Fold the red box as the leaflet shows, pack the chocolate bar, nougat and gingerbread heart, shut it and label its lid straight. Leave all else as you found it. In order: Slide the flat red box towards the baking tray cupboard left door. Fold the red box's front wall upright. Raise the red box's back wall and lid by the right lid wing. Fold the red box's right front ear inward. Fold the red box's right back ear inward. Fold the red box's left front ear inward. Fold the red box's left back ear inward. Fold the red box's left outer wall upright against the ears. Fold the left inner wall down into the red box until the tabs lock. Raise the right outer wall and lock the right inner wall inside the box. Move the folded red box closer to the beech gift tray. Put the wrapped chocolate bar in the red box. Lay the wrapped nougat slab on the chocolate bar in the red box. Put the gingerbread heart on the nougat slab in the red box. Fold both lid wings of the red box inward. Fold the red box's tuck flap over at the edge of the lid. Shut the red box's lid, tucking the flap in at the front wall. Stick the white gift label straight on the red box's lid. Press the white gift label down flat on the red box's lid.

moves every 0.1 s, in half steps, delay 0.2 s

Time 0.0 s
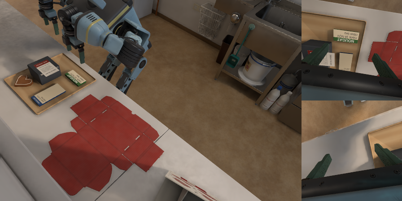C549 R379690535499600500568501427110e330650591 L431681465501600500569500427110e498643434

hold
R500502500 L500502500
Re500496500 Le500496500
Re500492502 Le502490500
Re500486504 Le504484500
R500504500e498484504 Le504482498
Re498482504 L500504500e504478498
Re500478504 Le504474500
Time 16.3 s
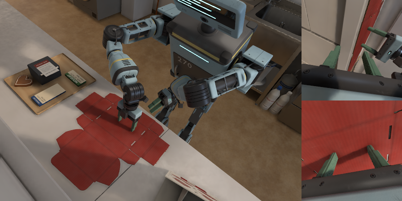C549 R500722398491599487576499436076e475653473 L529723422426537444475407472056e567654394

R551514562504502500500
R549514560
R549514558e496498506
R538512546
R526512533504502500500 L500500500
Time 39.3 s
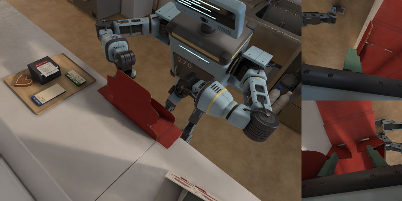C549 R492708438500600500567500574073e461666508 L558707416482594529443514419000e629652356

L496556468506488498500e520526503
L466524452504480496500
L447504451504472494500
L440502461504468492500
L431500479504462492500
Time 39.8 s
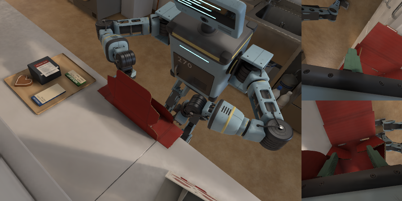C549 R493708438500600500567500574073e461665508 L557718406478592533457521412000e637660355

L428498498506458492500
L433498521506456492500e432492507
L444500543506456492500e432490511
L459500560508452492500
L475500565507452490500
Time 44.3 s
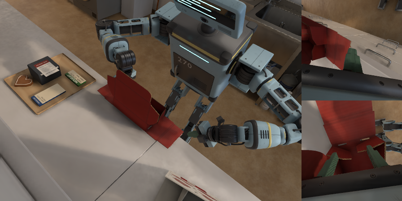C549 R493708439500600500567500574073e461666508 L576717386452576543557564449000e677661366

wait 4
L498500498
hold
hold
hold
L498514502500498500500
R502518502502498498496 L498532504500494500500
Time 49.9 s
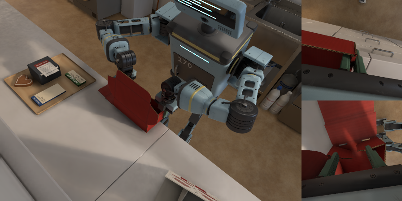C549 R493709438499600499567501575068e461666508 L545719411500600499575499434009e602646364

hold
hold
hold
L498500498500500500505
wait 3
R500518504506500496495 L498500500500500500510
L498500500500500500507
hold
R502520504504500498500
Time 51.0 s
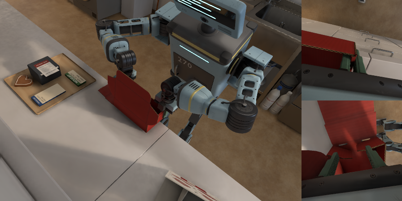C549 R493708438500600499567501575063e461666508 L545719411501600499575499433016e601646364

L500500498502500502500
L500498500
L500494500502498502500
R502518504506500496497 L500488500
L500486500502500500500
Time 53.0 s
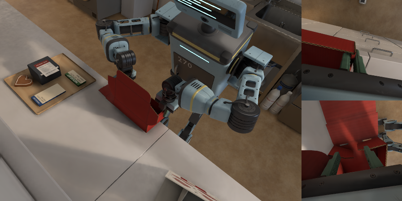C549 R492709438499600498567502575060e461666508 L546717411500600500575500433010e603646363

hold
hold
L500516498502500500505
hold
L500516498500498500500
hold
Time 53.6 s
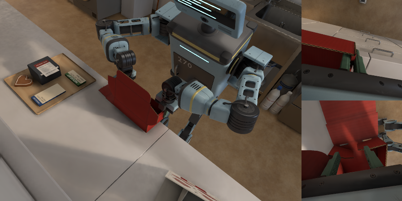C549 R492709438499600498567502575060e461666508 L546718411500600500574500433009e603647363

L500518498500498500500
L500518498500498498500
hold
L500518498500498498500
hold
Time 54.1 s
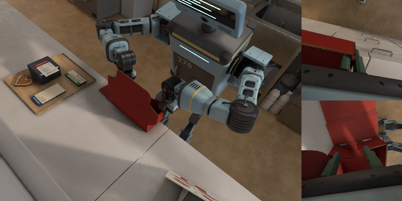C549 R492709438499600498567502575060e461666508 L546718411501600499575499434009e602646364

L500518498500500498500
hold
L500518498500498498500
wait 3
L500514500500498498508
R502518506506500496503 L500512500498500496510
L500506498498500496505
R502518506506500496504 L500490498
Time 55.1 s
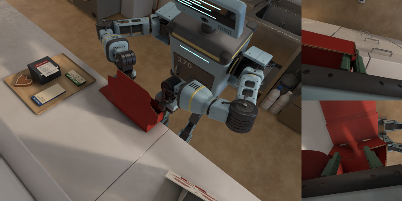C549 R492709438499600498567502575060e461666508 L546719411501600498575498434016e601647364

L500484498498498498500
R502520504 L500486500
L500486500
L500488498500500500497
hold
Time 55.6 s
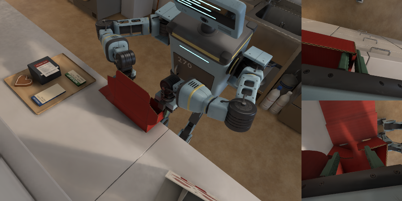C549 R493708438500600499567501575063e461666508 L546717411503600497575496434014e600645364

L500502498500500498497
L502506498
L500508498
L500510498
L500512498
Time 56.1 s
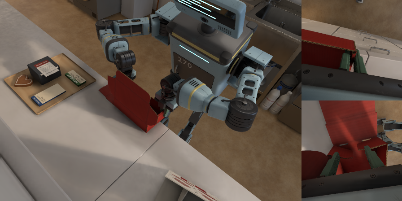C549 R493708438500600499567501575063e461666508 L546716411503600497575496434010e601645364

L500516498
L500518498
L500518498
L500518498
L500518500
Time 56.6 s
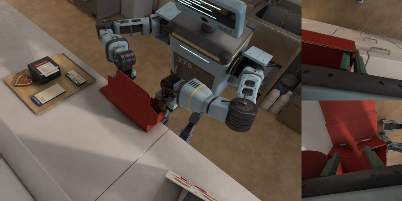C549 R493708438500600499567501575063e461666508 L546717411503600497575496433010e601646364

L500518500e494500502
L500518500
L500516500
L500514500
L500514500
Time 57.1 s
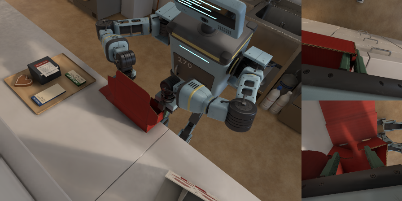C549 R493708438500600499567501575063e461666508 L546719411503600497575496433010e600646364

hold
hold
hold
L500506500498500498495
L500504500498500498495
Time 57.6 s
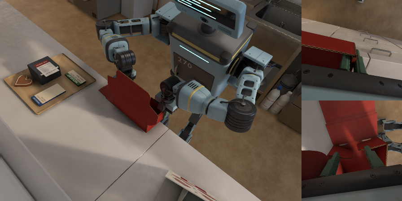C549 R493708438500600499567501575063e461666508 L546720411503600497575496434010e600646364

L500500500498500496495
L500496498
L500496498496498494500
hold
hold
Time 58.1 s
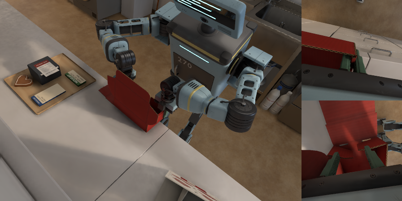C549 R492708438500600499567501575063e461666508 L546719411503600497574496433008e600646364

hold
R502520504504500498500
hold
L500506498
L500508496
L500510496
R502520504 L500512498
L500512498
L500514498
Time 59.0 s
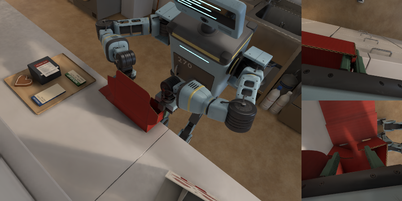C549 R493708438500600499567501575063e461666508 L546720411502600498574497433009e601646364

hold
L500516498
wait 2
L500512498496498494508
L500508498496498494510
L500500498496498494506
L494486496494500500500
L479484479479502517500
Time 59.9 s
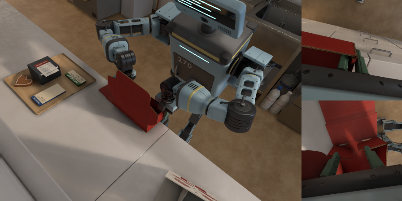C549 R493708438500600499567500575063e461666508 L546720411504600497575495434018e600647365

L464490462464502536500
L456496452454502544500
L453496448452504546500e487482511
L453496450452504546500e483492511
L456494452456504544497e481504511
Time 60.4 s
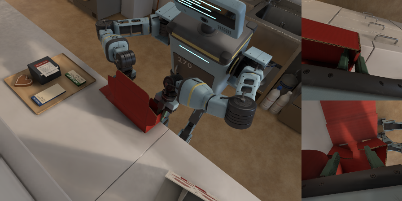C549 R493708438500600499567500574063e461666508 L539718403479593470575496434016e598641366

L471496471473502527500
hold
hold
hold
L496510498
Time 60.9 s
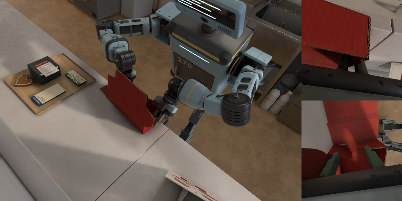C549 R492708438500600499567501574064e461666508 L532716396456575450574498432014e596642368

L496516498
L496522498
L496526498
L496528500
L498528500500498498500
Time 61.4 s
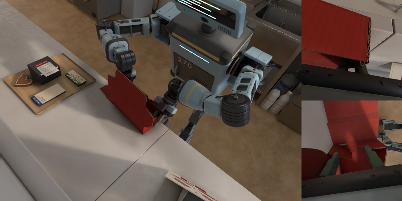C549 R492708438500600499567501574064e461666508 L532718395455574450573498432015e595644367

L498528500
L498528500
hold
hold
hold
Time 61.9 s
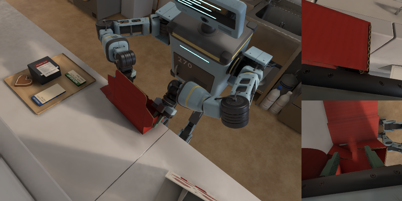C549 R492708438500600499567501574064e461666508 L532720395456575450574498432015e596645367

L496520500496502500496
L496516498
L494508498496506502500
L492500498494510502505e498492502
L490492499494512502500e504486500
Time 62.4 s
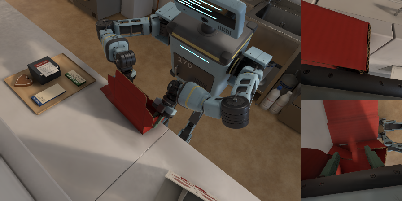C549 R492708438500600499567501574064e461666508 L532720395456576452573498432014e596645367

L490488497496510502505e506488500
L492490498498506502505
L494496500498502502505
hold
hold
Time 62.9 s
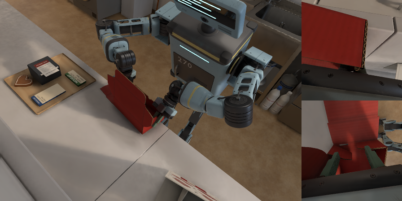C549 R492708438500600499567501574064e461666508 L531718395452575454568498426009e598642366

hold
L496502500500502502507
L496506500
L498510498
L498514498
L500518498
L500524496
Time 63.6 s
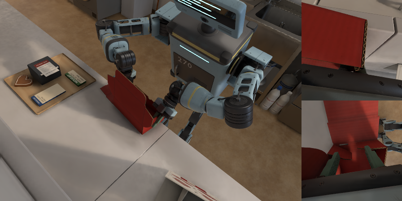C549 R492708438500600499567501574064e461665508 L531719395451574454567498426009e598643366

L500528496
L502530496
hold
hold
hold
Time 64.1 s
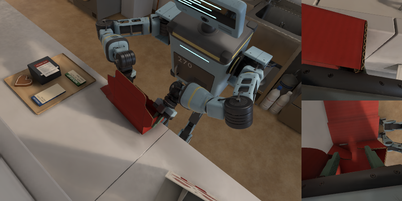C549 R492708438500600499567501574064e461665508 L531720395451574454567499426009e598644366

L500524496498500500505
L500522496498498498500
L502516494496498498500
L502508494496496498500e488498507
L502502494494494496500
L502496494
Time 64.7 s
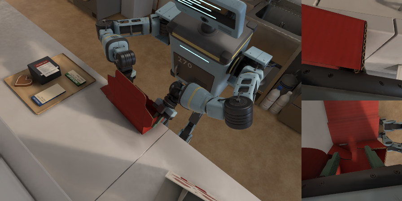C549 R492708438500600499567501574064e461666508 L531720395452575454567498426009e598643366

L502494494494494496500
hold
L500506492
L500512492
L500516492
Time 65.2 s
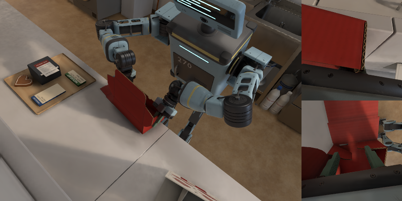C549 R492708438500600499567501575064e461666508 L531719395453575454568497426009e597642366

L500516492
L500522492
L500528492
L500530492
L500532492
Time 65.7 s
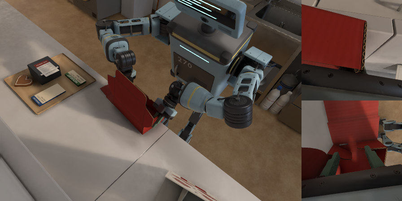C549 R492708438500600499567501574064e461666508 L531720395452575454568498426009e598643366

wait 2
L500532492494496498508
L500532492496496498500
L500530492496498500508
L498528492496500502500
L498530492496500502500
L498532492
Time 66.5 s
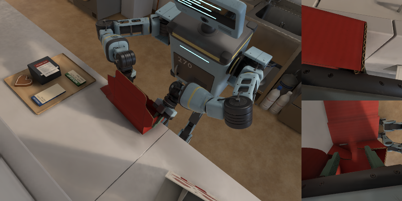C549 R492708438500600499567501574064e461666508 L531720395452575455568498426009e598644366

hold
L498534492
L498536492
L498538492
hold
hold
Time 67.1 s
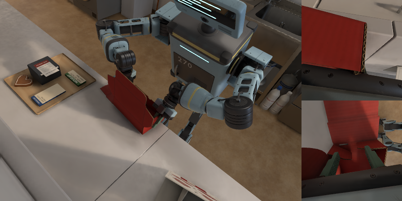C549 R493708438500600499567501574064e461666508 L531721395453576455568499426010e598644366

hold
L498532492492500504490
L498528492e488516505
L498518494e488508505
L498510496492500504510
L496504498492500504506
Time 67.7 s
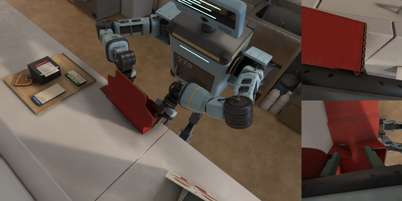C549 R493708438500600499567501574064e461666508 L531721395453576456568499426009e598643366

L498500498496500500500
L502500502511500485500
L506498506526498469500
L508494508534498460500
L511492511538500458500e510478499
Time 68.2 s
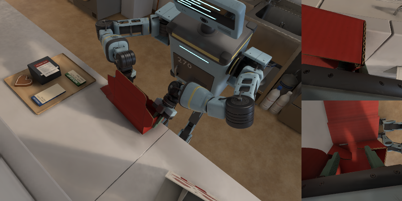C549 R493708438500600499567501574064e461666508 L532720396463585463568498426015e600641365

L511490511538500458500
L508490510536500460500
L508496510530500468500
L506496506523500479500
L504500504511500489500
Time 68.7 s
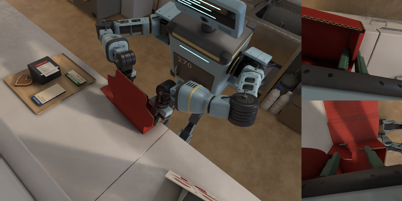C549 R493708438500600499567501575064e461666508 L535717399496600494567498426015e600640366

hold
L500502500500500498500
hold
hold
hold
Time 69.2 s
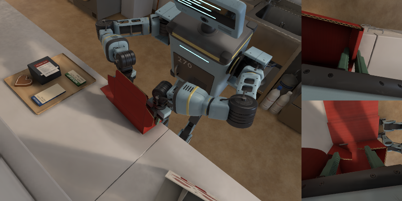C549 R493708438500600499567501575064e461666508 L535717399501600499567499426015e599641366

L500502498500500500515
hold
hold
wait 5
L500504498
hold
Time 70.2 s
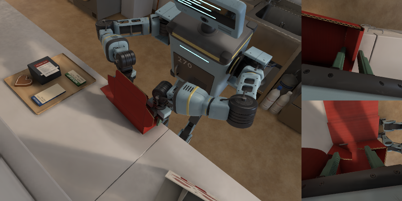C549 R493708438500600499567501575064e461666508 L535717399501600499567499426030e600641365

hold
L498504498
hold
hold
L500504498498500498497
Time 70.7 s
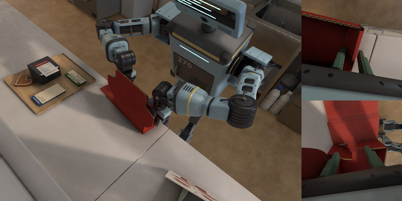C549 R493708438500600499567501575064e461666508 L535717399501600499567499426030e600642365

L500506498496500498496
L500508498496500496496
L500512498496500494500
L500514498494500494496
L502514498494500494500
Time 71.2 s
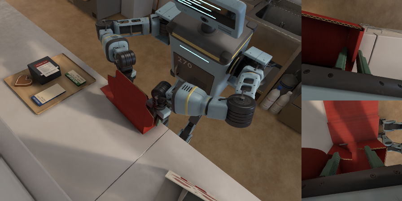C549 R493708438500600499567501575064e461666508 L535719399504600496567495426024e598642366

L500508498496500496497
L500504498
hold
L500502498500500500496
hold
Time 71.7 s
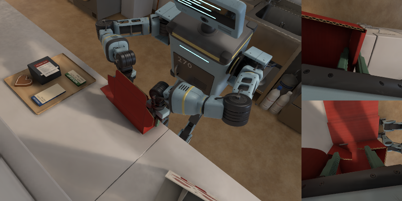C549 R493708438500600499567501575064e461666508 L536720399506600493567491426017e596642367

L500502500500500500497
hold
L500502500500500500497
hold
L500500498498500498497
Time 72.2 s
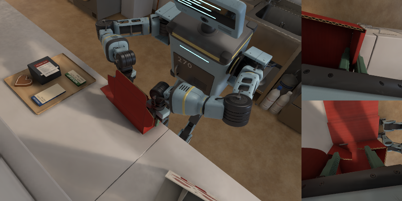C549 R493708438500600499567501575064e461666508 L536720399505600494567492426011e596642367

hold
hold
L500502498
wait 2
L500504498
L500506498
L500510498
L500514498
L500516498
L500518498
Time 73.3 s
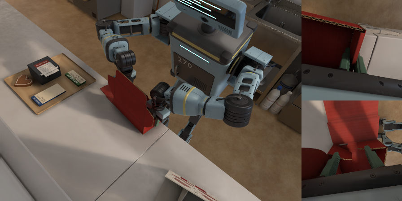C549 R493708438500600499567501575064e461666508 L536720399504600495567493426011e597642367

L500518498498500496500
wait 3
L500512498
L500508498
L500504498
L500498498496500496507
L500496498
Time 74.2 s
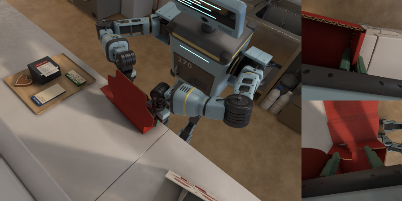C549 R493708438500600499567501575064e461666508 L536721399504600495567494426011e597643367

hold
hold
L498500498496502502500
L492498492481502519500e504476502
L485494485464504536500e506462504
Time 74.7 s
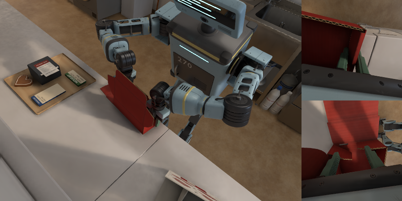C549 R493708438500600499567501575064e461666508 L536720399505600493567492426018e596642367

L481492483456506544500e502466506
L481490485456506546500e494482508
L481492485456506546500e485496511
L481492485458504544497e479504511
L487496489473504529500e484506509
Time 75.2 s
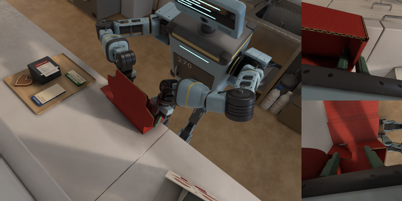C549 R493708438500600499567501575064e461666508 L532718395471588461567489427018e595636369

L494498494491502512497
hold
L498502500500500500497
hold
L498504500500500498497
